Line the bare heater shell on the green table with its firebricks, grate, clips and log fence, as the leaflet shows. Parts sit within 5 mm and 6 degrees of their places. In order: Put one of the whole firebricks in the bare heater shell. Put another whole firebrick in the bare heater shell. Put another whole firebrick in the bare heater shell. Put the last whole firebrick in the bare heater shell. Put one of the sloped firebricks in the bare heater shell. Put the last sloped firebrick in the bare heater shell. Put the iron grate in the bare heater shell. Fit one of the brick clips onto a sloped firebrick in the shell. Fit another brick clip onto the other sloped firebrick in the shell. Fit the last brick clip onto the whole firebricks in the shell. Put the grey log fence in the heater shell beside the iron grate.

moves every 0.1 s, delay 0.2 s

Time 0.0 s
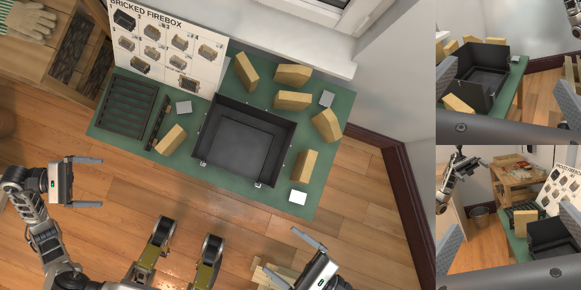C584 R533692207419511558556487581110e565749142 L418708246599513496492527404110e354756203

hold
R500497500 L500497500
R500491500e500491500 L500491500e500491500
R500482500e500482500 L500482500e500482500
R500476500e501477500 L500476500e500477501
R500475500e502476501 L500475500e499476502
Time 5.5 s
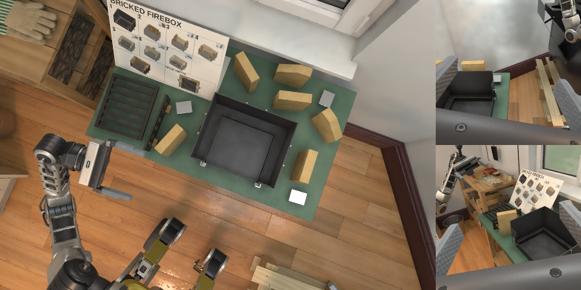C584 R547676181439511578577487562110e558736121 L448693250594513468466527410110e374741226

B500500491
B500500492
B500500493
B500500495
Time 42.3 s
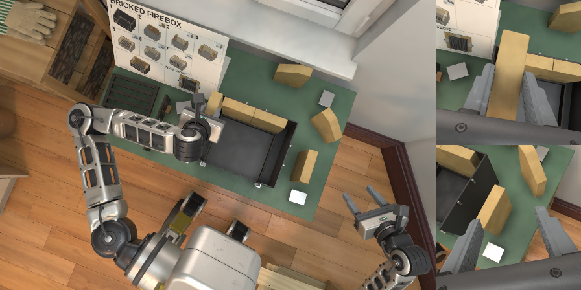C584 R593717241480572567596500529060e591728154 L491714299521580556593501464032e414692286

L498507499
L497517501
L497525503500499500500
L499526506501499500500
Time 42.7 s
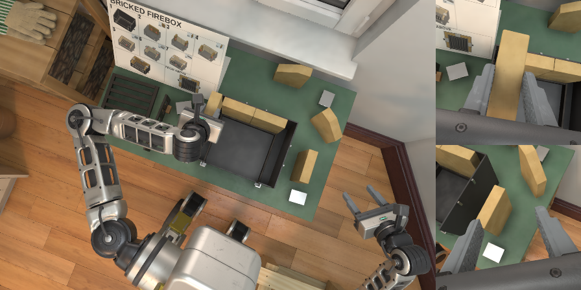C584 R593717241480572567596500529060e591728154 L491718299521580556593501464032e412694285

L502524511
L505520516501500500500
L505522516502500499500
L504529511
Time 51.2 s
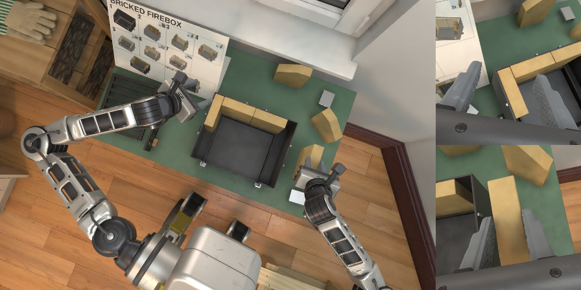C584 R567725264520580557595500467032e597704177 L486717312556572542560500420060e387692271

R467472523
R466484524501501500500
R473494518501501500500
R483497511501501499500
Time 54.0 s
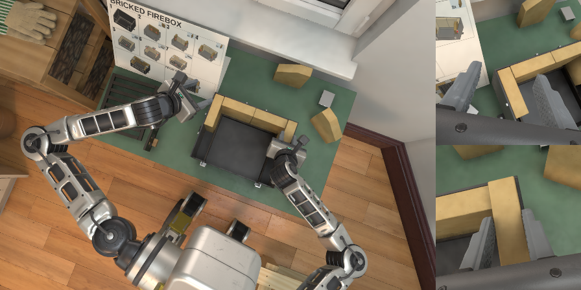C584 R555754285523577560593500464032e584717193 L486717312556572542560500420060e387692271

hold
hold
R500497499501500500509
hold
R501497499499500500514
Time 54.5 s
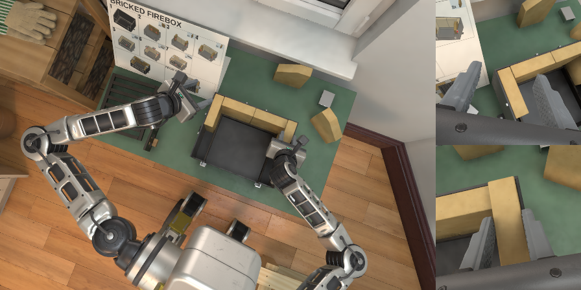C584 R555754285523576561593500464032e585717193 L486717312556572542560500420060e387692271

R502493500498499500505
R514486503499495500495
R531484506500488500500
R544485508500482500509
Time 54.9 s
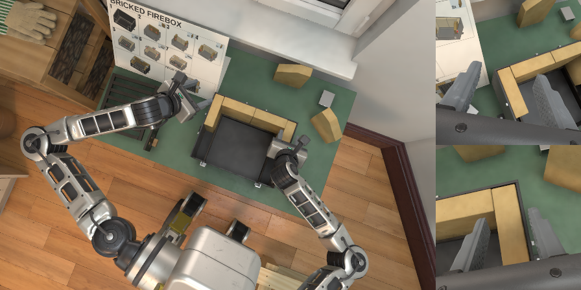C584 R556750285522576561594500466036e586714193 L486717312556572542560500420060e387692271

R549485510500480501500
R551483511500479501506
R551482510500479500500
R551482510500479500505
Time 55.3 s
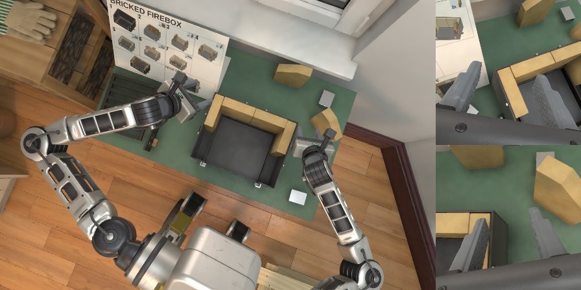C584 R574744289506577564600500491053e593707185 L486717312556572542560500420060e387692271

R549483509500480500500
R540486508500483500500
R528490506501488499500
R516495503500493499500
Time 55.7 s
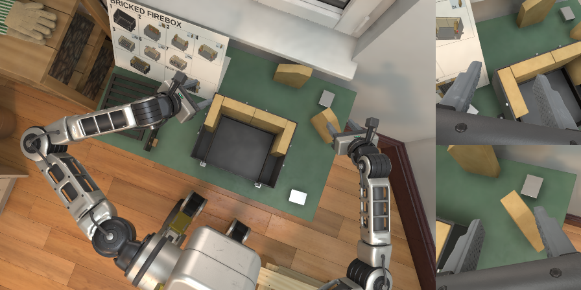C584 R596736293486576563598501520058e592702189 L486717312556572542560500420060e387692271

R507498501500497499500
R501500500500499500505
R500501500500500500500
hold
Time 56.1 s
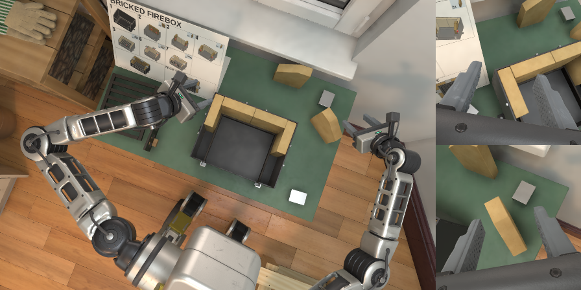C584 R602734294481576562595500530059e590701192 L486717312556572542560500420060e387692271

hold
hold
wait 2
R500501500500500500503
hold
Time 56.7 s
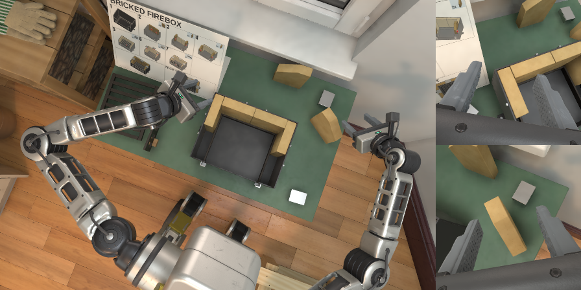C584 R602734294481576562596500530063e590701192 L486717312556572542560500420060e387692271

R500500500500500500495
R500500500
hold
hold
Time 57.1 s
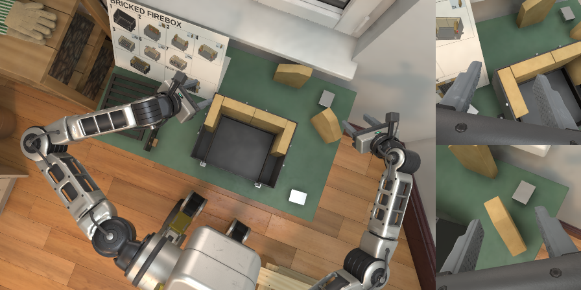C584 R602735294481576562596500530060e590701192 L486717312556572542560500420060e387692271

hold
B500500496
B500500485
B500500470
R502500499 L502500500 B500500454
R502500498 B500500442
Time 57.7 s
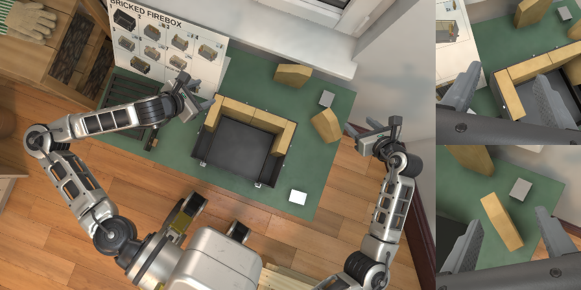C584 R607735289484576562597500525060e591701187 L492717312558572539557500418060e391692275

B500500434
R500500499 B500500430
B500500430
B500500434
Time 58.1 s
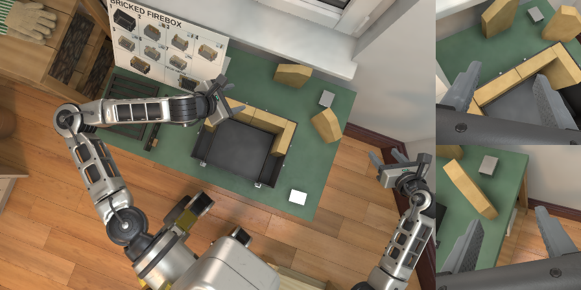C584 R627735261496576564600500507060e592701164 L518717306564572528540500408060e412692289

B500500442
B500500453
B500500468
R499500502 B500500484
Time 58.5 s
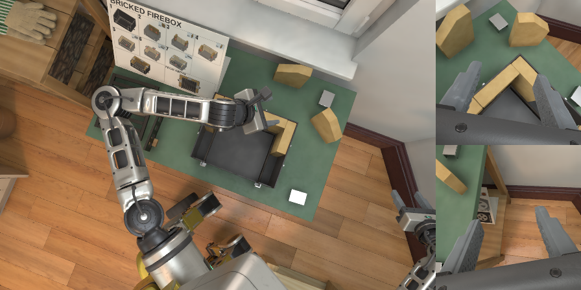C584 R640735233507576564599500489060e588701144 L540717296568572516523500403060e433692298

R499500503 L498500501
hold
hold
hold
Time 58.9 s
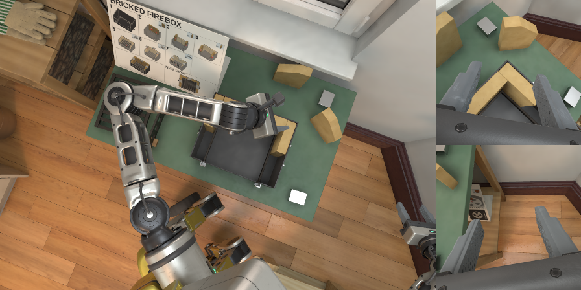C584 R641735229509576564599500486060e587701141 L543717294568572514521500402060e436692299

L500506507502501501503
L500513516503502502500
L500522526505504503500
L500529534507505503493
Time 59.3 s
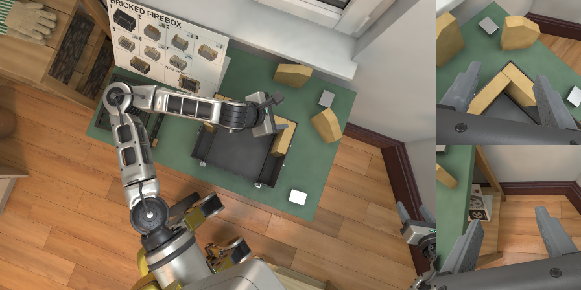C584 R641735229509576564599500486060e587701141 L543720297567572515519502402063e436692299

L500533538509505503500
L500533539509505504500
L500533539509506504500
L500532539509506503496
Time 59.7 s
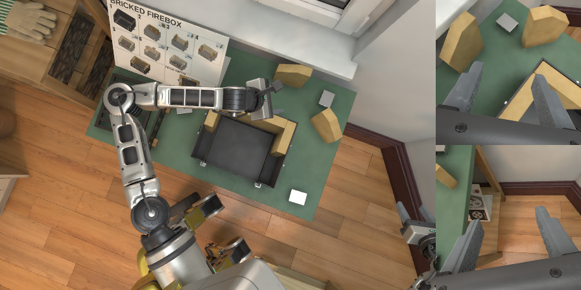C584 R641735229509576564599500486060e587701141 L543733313565574518511515402056e436695299

L500533539510505503500
L500532539510505503500
L500531537509505502500
L500528534508504501500
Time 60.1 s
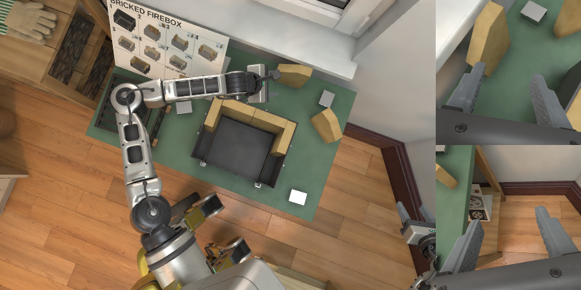C584 R641735229509576564599500486060e587701141 L544747330563574523502529404052e439699299

L500520525506503501500
L500512515504501501503
L501505507
L500502503501500500495
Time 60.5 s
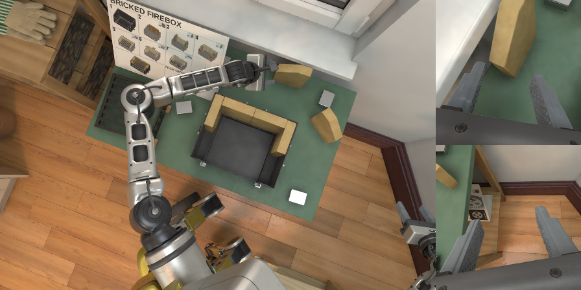C584 R641735229509576564599500486060e587701141 L543756341563573527497537407055e443702300

L500500500
hold
L500500500500500500505
hold
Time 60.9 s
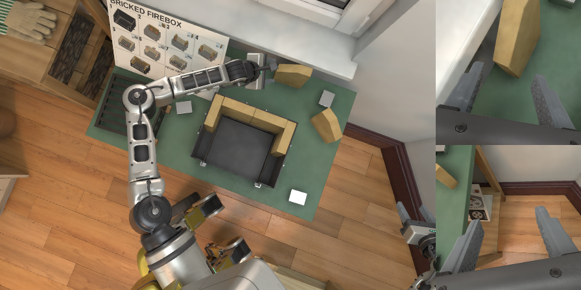C584 R641735229509576564599500486060e587701141 L544757341563573527497538407050e443702300

L500500500
hold
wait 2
L505505502
L510511505
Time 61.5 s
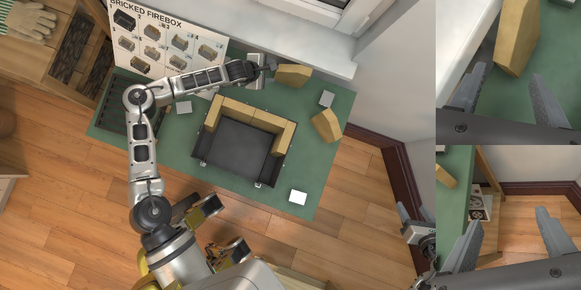C584 R641735229509576564599500486060e587701141 L543757341563573527497538407050e443702300

L513515506
L513515506
L513515506
L513515506500499500500e518506499
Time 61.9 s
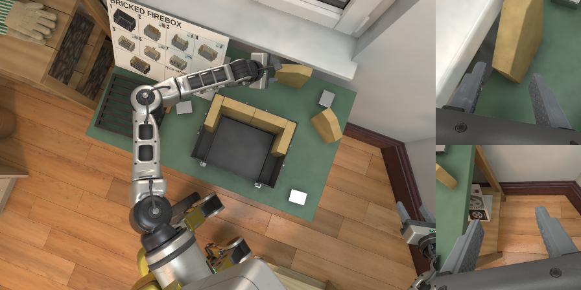C584 R641735229509576564599500486060e587701141 L548762344563573527496538407050e450706300

L511513505e516504499
L509509503500500500500
L506507502
L505506503
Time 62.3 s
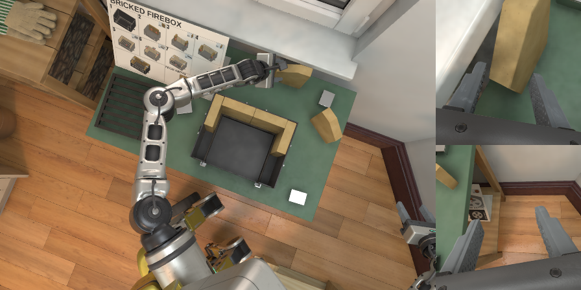C584 R641735229509576564599500486060e587701141 L554768346563573527497537407050e457708299

L504506502
L504506502
L505505502
L504504502
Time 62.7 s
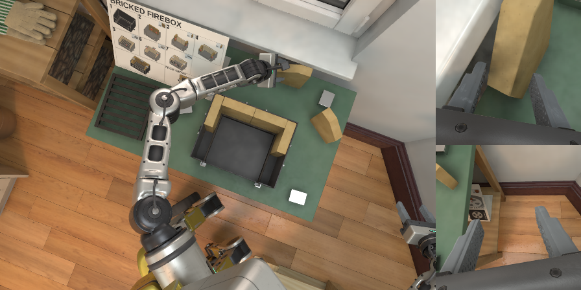C584 R641735229509576564599500486060e587701141 L555770347562573527497537407050e460710299

L502503501
hold
hold
hold
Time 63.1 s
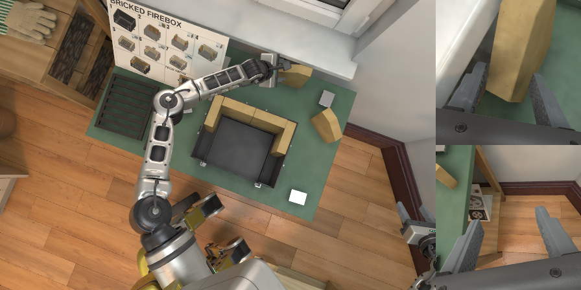C584 R641735229509576564599500486060e587701141 L556771347563573527497537407050e462711298

hold
hold
L500499501
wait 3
L502498497498502500500
L504496494496505499500
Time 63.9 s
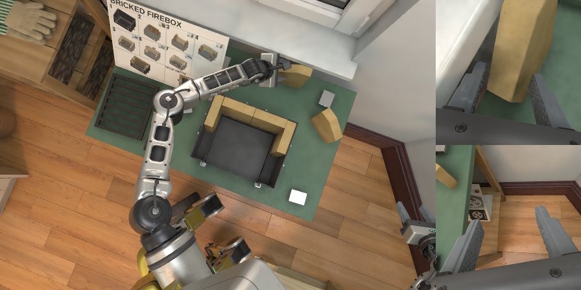C584 R641735229509576564599500486060e587701141 L556771347563573527497537407050e462711298

L507493492495508498500
L508492491494510498497
L510490490493510498506
L510490490493510498504
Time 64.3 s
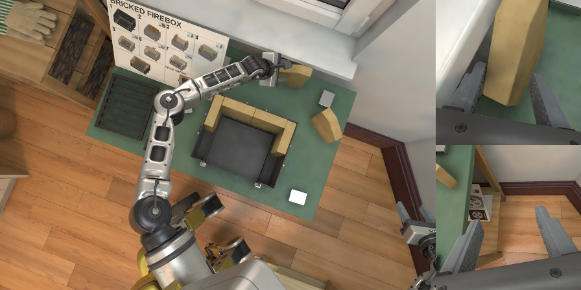C584 R641735229509576564599500486060e587701141 L558769345566573518490532406050e463711298

L509489491493510498500
L509489492493509499496
L509489493494508499500
L508490493495507500500
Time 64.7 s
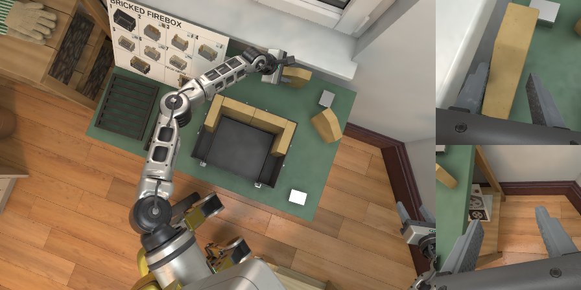C584 R641735229509576564599500486060e587701141 L563764341569572498475521406040e470712297

L507491493497505500500
L506492494
L503496496499500500500
hold
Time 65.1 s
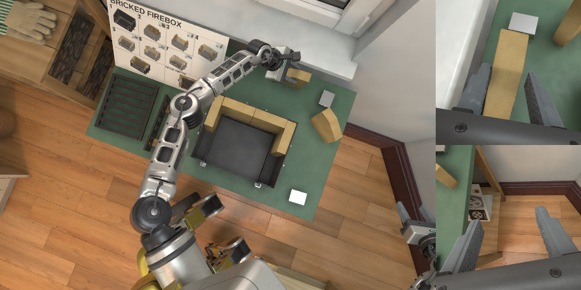C584 R641735229509576564599500486060e587701141 L566760338569572489468517407040e475710296

hold
L500500501500500500460
hold
hold
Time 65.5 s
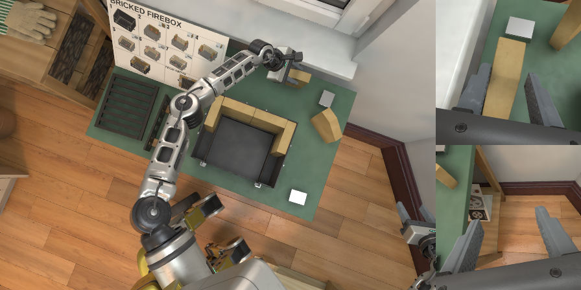C584 R641735229509576564599500486060e587701141 L566760338569572489468516407035e475710296

hold
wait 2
L500490500
L500477500
L501459501
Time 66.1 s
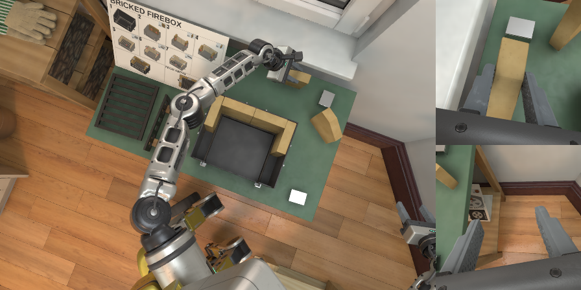C584 R641735229509576564599500486060e587701141 L566760338569572489468516407032e475710296

L501448500
L500441500
L499439500
L500438497
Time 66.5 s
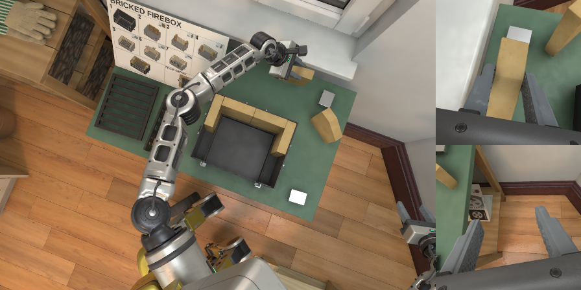C584 R641735229509576564599500486060e587701141 L566741338568573489468515406032e472702299

L501442492500499499500
L503452477499496499500
L504466461499492499500
L504481449498491499500
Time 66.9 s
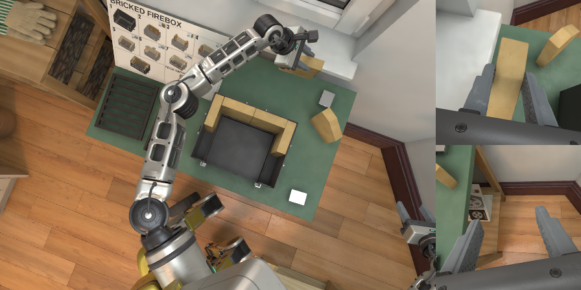C584 R641735229509576564599500486060e587701141 L566718333568573490471515405032e469693300

L505491445497490499500
L505497443496490500500
L505497443497490500500
L505496443497490500500e504493500
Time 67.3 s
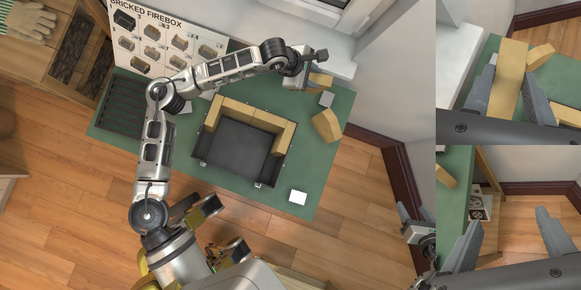C584 R641735229509576564599500486060e587701141 L569714311569572498486511402032e462692302

L505497443497489500500e510493499
L505497443496489500500e517495497
L505497443496489500500e523497496
L505497444497490499500e529496495
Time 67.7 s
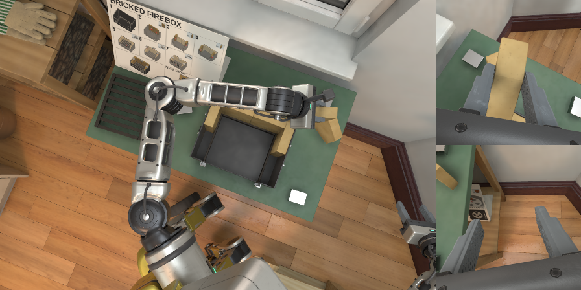C584 R641735229509576564599500486060e587701141 L571714287568573506502507400032e466690301

L505498444497490499500e534497492
L505497444497489499500e540496488
L504498444496489499500e544495483
L504497444496490499500e546494478
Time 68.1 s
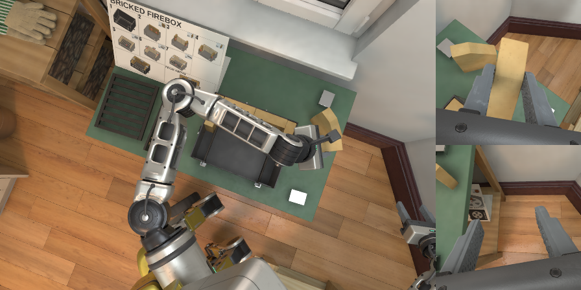C584 R641735229509576564599500486060e587701141 L574714263567573514517502402032e481689298

L504498444497490499500e548494473
L505498444497489499500e549494467
L505497444496489498500e546493463
L504498444497490499500e544492457
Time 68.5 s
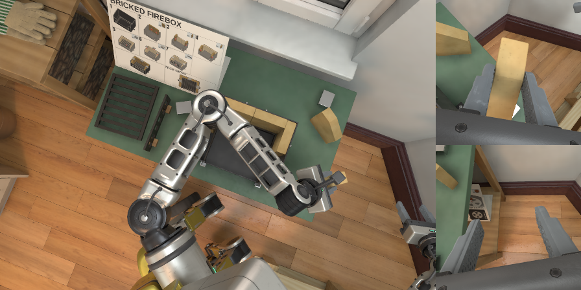C584 R641735229509576564599500486060e587701141 L576714242565573520531498405032e501686286

L504497444497490498500
L504497445497490498500e535487450
L504498450497490499500e528482450
L502497462498493499500e517481463
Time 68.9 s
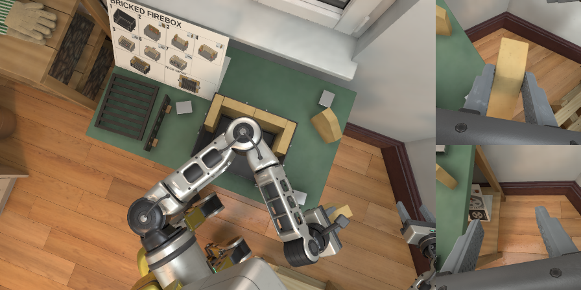C584 R641735229509576564599500486060e587701141 L578714218563573527545493411032e519683267

L500498476499496499500e509484475
L500497490499498499500e503488488
Le500494496
hold
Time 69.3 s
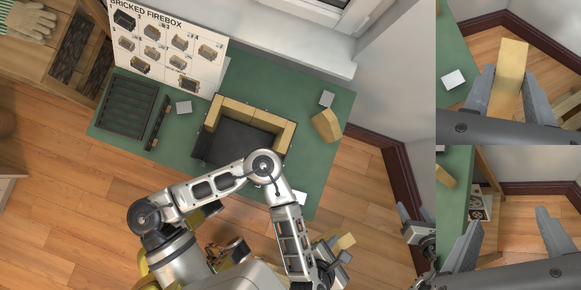C584 R641735229509576564599500486060e587701141 L579714203561573531554491416032e524676255

hold
B500500501
B500500507
B500500518
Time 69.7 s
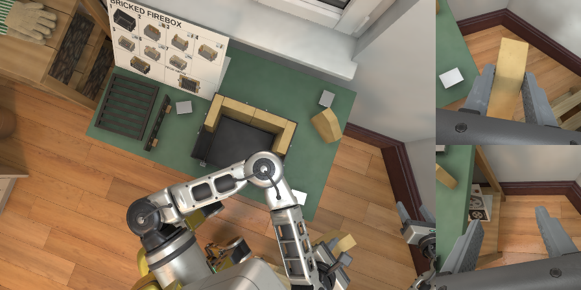C584 R641735229509576564599500486060e587701141 L580714204561573531554490416032e523676255

B500500531
R499500502 B500500544
L498498501500499499500 B500500554
R499499502 B500500563
